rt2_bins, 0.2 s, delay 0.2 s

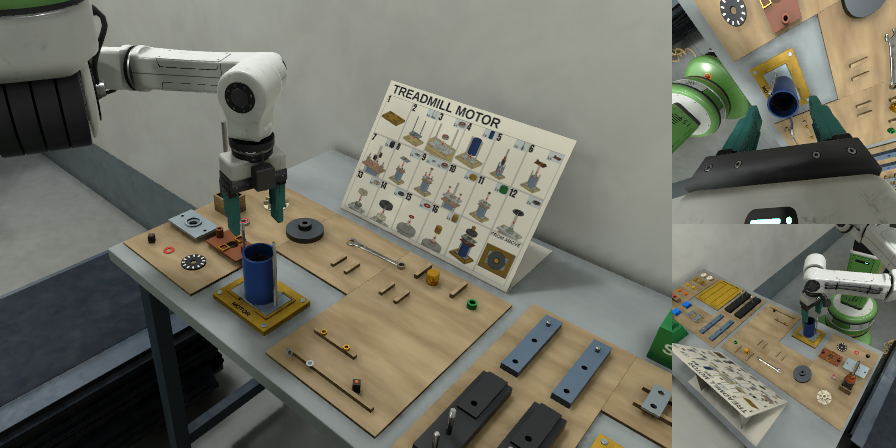R 629 16 160, 0 0 -100, 97 -26 0, 67. Base. Camera 112 -620 686, 63 56 -55, 68 -73 3

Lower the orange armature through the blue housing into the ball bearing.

0 148 164 138 128 128 128 178 128 128 128
